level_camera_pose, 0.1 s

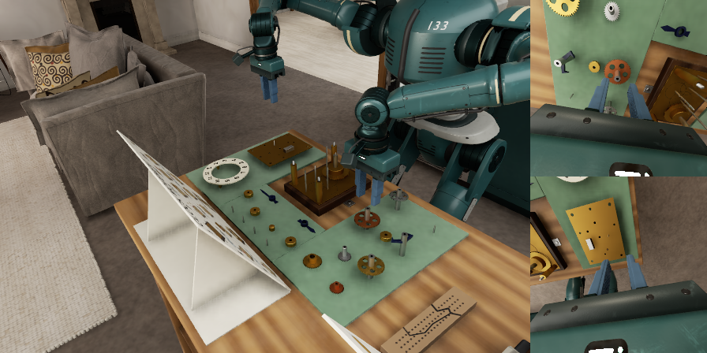R -30 452 1089, 1 100 0, -56 0 83, 28. L 173 526 671, 0 100 0, -56 0 83, 32. Base. Camera 621, -6 56 83, 99 10 0
R493613522501600500444500583028 L543632418500600500444500583032 B500500500

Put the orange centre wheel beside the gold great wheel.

L543633417499600500444500583032
